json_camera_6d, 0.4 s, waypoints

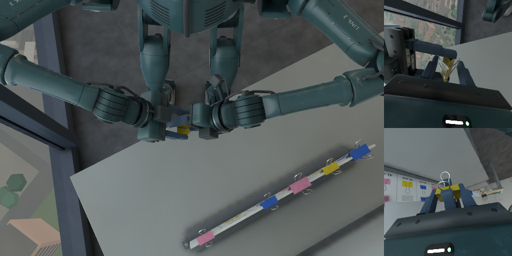R -23 -7 845, 70 19 69, 4 -97 23, 50. L -28 -7 852, -71 14 69, 70 21 68, 46. Base. Camera 1003, 1 -24 -97
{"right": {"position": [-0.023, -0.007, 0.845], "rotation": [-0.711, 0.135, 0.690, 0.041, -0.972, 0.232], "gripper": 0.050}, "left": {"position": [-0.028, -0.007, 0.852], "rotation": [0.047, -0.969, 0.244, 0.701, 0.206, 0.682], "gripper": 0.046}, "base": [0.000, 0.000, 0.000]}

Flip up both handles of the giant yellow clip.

{"right": {"position": [-0.024, -0.007, 0.844], "rotation": [-0.712, 0.141, 0.688, 0.035, -0.971, 0.235], "gripper": 0.041}, "left": {"position": [0.003, -0.013, 0.823], "rotation": [0.037, -0.970, 0.239, 0.703, 0.195, 0.684], "gripper": 0.046}, "base": [0.000, 0.000, 0.000]}
